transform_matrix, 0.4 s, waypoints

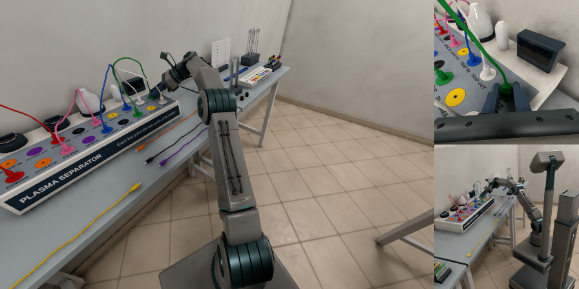R 754 20 104, 23 83 -51, 96 -28 -1, 22. Base. Camera -4 110 451, 64 -35 -69, -49 -87 0
matrix: 0.146 0.961 0.235 0.754 0.489 -0.276 0.827 0.020 0.860 -0.006 -0.511 0.104; gripper: 0.022
base: 0.000 0.000 0.000

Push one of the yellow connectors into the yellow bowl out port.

matrix: 0.125 0.967 0.220 0.736 0.567 -0.252 0.784 -0.027 0.814 0.027 -0.580 0.119; gripper: 0.021
